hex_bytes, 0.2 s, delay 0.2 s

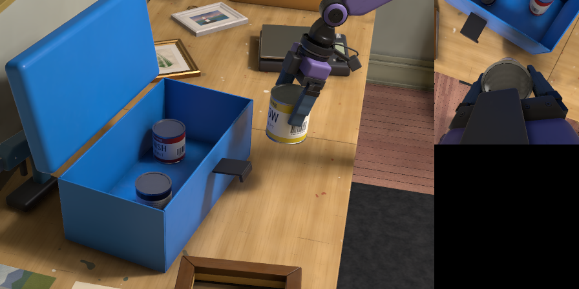R 161 771 1243, -33 94 -10, -28 0 96, 87. Camera 1864, 1 57 82, 100 -2 0

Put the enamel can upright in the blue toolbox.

A5C8897B18527FA7122D8
